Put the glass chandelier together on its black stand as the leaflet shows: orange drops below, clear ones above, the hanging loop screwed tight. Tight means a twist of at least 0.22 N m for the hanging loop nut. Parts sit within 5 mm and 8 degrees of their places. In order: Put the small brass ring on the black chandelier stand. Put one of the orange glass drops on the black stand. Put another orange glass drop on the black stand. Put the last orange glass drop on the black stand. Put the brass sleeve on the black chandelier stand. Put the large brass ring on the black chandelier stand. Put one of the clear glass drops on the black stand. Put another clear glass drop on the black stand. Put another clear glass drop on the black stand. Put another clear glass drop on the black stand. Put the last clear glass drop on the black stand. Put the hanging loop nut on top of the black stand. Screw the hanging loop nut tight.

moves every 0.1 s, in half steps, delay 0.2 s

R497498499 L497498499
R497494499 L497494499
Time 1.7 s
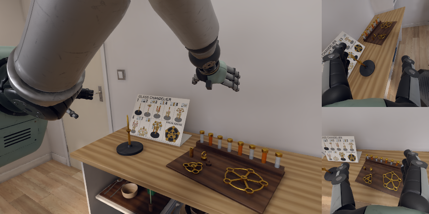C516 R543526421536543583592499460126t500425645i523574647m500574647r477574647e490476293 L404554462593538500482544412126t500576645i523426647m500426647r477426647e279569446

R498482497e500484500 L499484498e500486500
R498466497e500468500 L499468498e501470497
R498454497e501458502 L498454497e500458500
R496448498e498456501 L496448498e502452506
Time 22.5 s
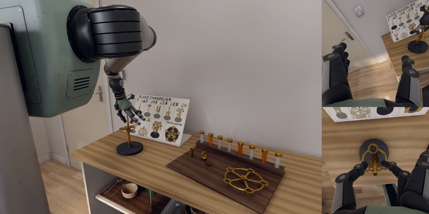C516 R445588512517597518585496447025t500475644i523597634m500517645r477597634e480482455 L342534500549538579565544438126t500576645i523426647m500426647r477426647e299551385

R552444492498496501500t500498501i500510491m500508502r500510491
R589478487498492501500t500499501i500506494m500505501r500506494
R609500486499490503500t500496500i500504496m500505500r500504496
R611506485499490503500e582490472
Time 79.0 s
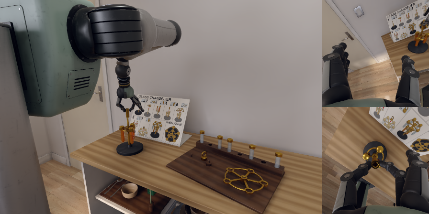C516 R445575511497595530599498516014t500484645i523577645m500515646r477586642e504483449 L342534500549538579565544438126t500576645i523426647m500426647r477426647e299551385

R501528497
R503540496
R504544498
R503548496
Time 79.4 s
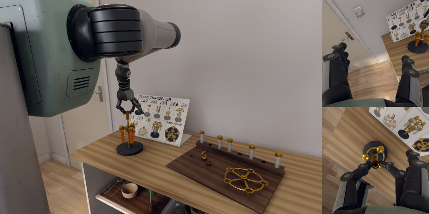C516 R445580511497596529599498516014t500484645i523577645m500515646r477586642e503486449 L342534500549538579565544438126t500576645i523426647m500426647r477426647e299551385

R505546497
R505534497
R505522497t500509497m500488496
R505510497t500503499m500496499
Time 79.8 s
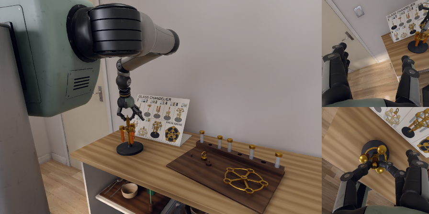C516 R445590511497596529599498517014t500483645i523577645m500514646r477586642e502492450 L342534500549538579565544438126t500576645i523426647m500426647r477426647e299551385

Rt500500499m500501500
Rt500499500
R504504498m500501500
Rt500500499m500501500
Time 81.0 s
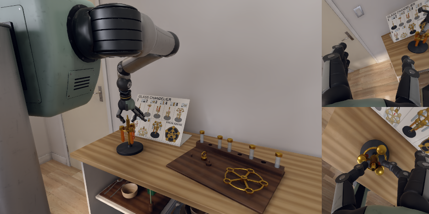C516 R446591511497596529598498517032t500474644i523595635m500523646r477595635e502493450 L342534500549538579565544438126t500576645i523426647m500426647r477426647e299551385

Ri500504497
hold
Rr500504497
R501494497
R501472497r500502498
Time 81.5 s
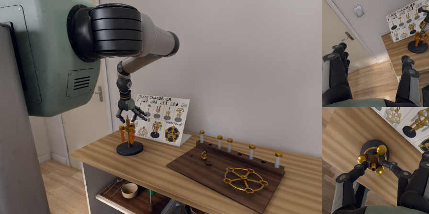C516 R446591511497596529598498517032t500474645i523603629m500524646r477600631e502493450 L342534500549538579565544438126t500576645i523426647m500426647r477426647e299551385

R503448496
R513428489500504500500
R527422482500506500500t500498500m500503500
R556448463500512500500t500497500
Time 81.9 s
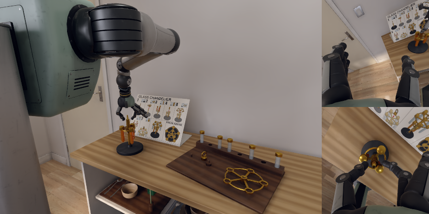C516 R446584511497595530599498517032t500474645i523602629m500524646r477603629e504487449 L342534500549538579565544438126t500576645i523426647m500426647r477426647e299551385

R580480445500516500500
R593502436500518500500
R595510435498518501500e575496449
R591516437497518499500
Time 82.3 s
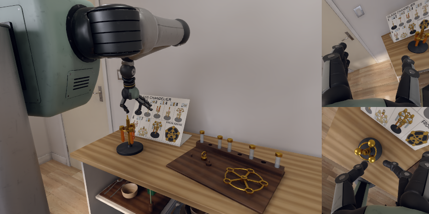C516 R461575501500595530600498505038t500472645i523602629m500526646r477603629e519483441 L342534500549538579565544438126t500576645i523426647m500426647r477426647e299551385

R590516438499518498500
R591520437500518500500
R591522437498518501500
R591522437498518501500
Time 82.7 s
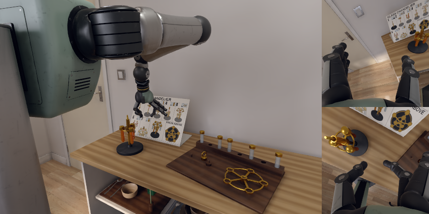C516 R479579489504595529600498494038t500471645i523602629m500527646r477603629e534484428 L342534500549538579565544438126t500576645i523426647m500426647r477426647e299551386

R591522437500518500500
R590524438499518498500
R590526438499518498500e544510422
R588526438500518500500e541508417
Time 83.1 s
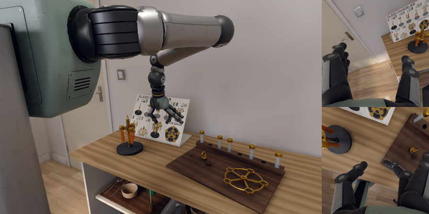C516 R499584476508596528598498480038t500471645i523602629m500527646r477603629e547487411 L342534500549538579565544438126t500576645i523426647m500426647r477426647e299551386

R588526438500518500500
R588528438500518500500
R589528440500518500500
R590530438500518500500
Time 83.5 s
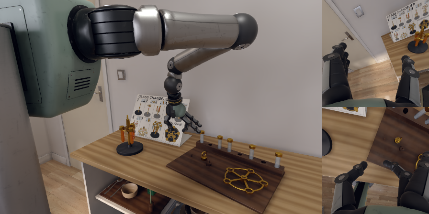C516 R520591461512596526594498465038t500471645i523602629m500527646r477603629e555490391 L342534500549538579565544438126t500576645i523426647m500426647r477426647e299551386

R588530438500518500500
R588530438500518500500
R587530441500518500500
R586532439500518500500
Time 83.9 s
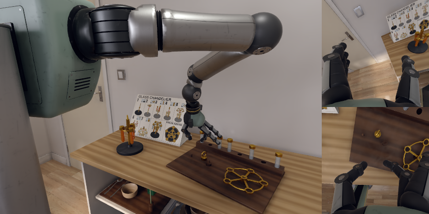C516 R538597449514596525589498454038t500471645i523602629m500527646r477603629e558493371 L342534500549538579565544438126t500576645i523426647m500426647r477426647e299551386

R584532440500518500500
R585534442500518500500
R587538441499518498500
R582540441499518498500
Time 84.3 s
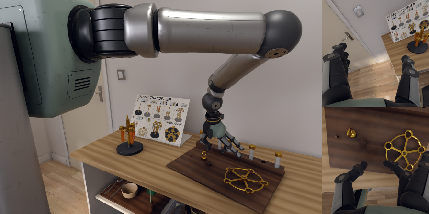C516 R557604437517596522582499442038t500471645i523602629m500527646r477603629e557494358 L342534500549538579565544438126t500576645i523426647m500426647r477426647e299551386

R577542444500516500500
R556538459500512500500
R530526479500508500500
R512514492
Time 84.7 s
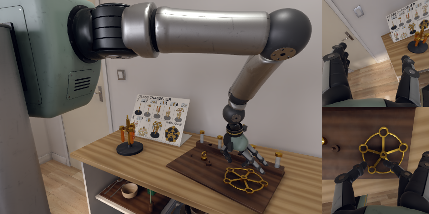C516 R575614424520596519574498433038t500471645i523602629m500527646r477603629e557495354 L342534500549538579565544438126t500576645i523426647m500426647r477426647e299551386

hold
hold
hold
hold
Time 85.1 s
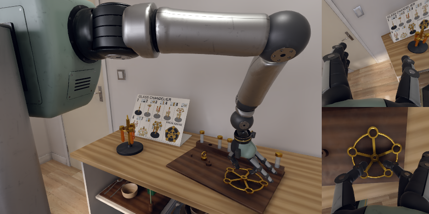C516 R577616423520596519572498431038t500471645i523602629m500527646r477603629e557496355 L342534500549538579565544438126t500576645i523426647m500426647r477426647e299551386

hold
R497498499
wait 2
R497498499
hold
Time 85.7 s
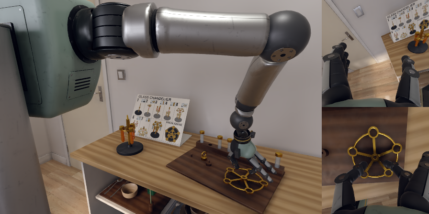C516 R577616423520596519572498431038t500471645i523602629m500527646r477603629e557496355 L342534500549538579565544438126t500576645i523426647m500426647r477426647e299551386

hold
R500522500499502498500
R500542500t500501500m500499500
R500546500499500498500t500504500m500495500
R500536500
R499524498t500504500m500495500
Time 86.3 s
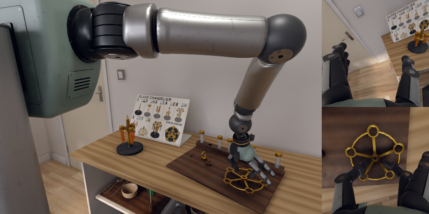C516 R577622423521596518572497430037t500471645i523602629m500526646r477603629e557498360 L342534500549538579565544438126t500576645i523426647m500426647r477426647e299551386

R497512495t500504500m500495500
R497504499t500504500m500495500
Rt500504500m500495500
R499498498t500504500m500499500
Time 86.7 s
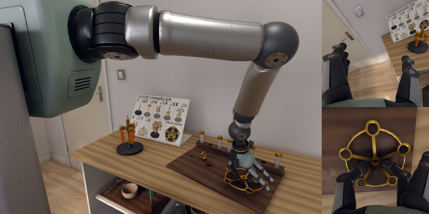C516 R577627423521596518572497430026t500476645i523602629m500520646r477603629e557500363 L342534500549538579565544438126t500576645i523426647m500426647r477426647e299551386

Rt500504500m500501500
Rt500501500
Rt500503499i500499501m500493498r500498501
Rt500505498i500495504m500488496r500494505
Ri500494505r500494505
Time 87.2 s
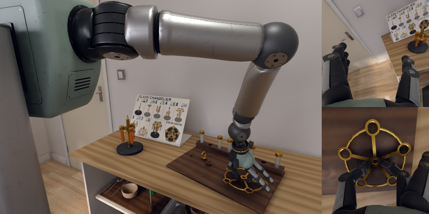C516 R577627424521596518572497430021t500480645i523602629m500519647r477602629e557500363 L342534500549538579565544438126t500576645i523426647m500426647r477426647e299551386

Rt500506498i500494505r500494505
R499498498i500494505r500494505
Ri500494505r500493505
Ri500493505r500493504
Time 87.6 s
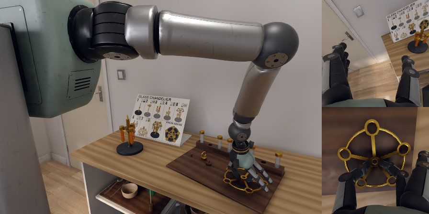C516 R577628423521596518572497430019t500480644i523596635m500516646r477595635e557500363 L342534500549538579565544438126t500576645i523426647m500426647r477426647e299551386

Rr500493504
Rr500493504
Ri500497502r500493504
Rr500493504
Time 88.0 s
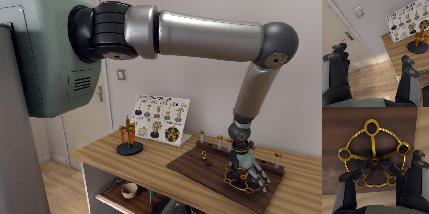C516 R577628423521596518572497430019t500480644i523589640m500516646r477587640e557500363 L342534500549538579565544438126t500576645i523426647m500426647r477426647e299551386

Rr500493503
hold
hold
hold
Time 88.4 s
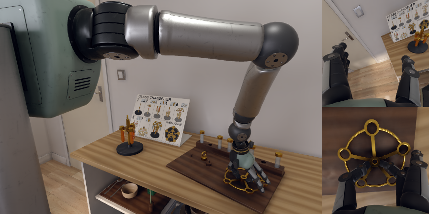C516 R577628423521596518572497430018t500480644i523587641m500516646r477578645e557500363 L342534500549538579565544438126t500576645i523426647m500426647r477426647e299551386

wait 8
Rt500507498m500490497
hold
hold
R499492498
R499486498
R499476498t500508497m500489496
R497466499t500509497i500501499m500486495
R498458501t500507497m500490496
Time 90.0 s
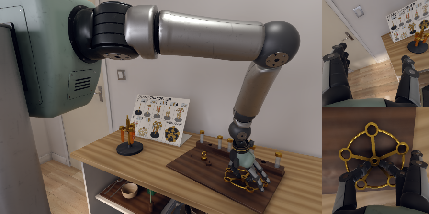C516 R577625423521596518572497430016t500481644i523587641m500515646r477578645e557499361 L342534500549538579565544438126t500576645i523426647m500426647r477426647e299551386

R499462498t500503500i500500499m500495499
R497476499t500503500i500498501m500497500r500501500
Rt500497503i500516488m500506504r500525484
Rt500499503m500503504
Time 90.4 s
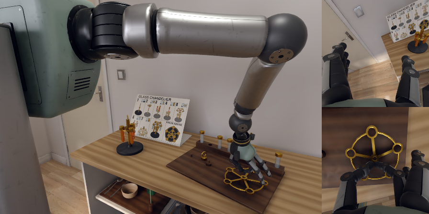C516 R577618423521596518572497430000t500488642i523586641m500504643r477578645e557496356 L342534500549538579565544438126t500576645i523426647m500426647r477426647e299551386

R499498498t500500502m500501503r500519487
Rt500503501m500497501
Rt500505500m500496500
Rt500501500m500504500
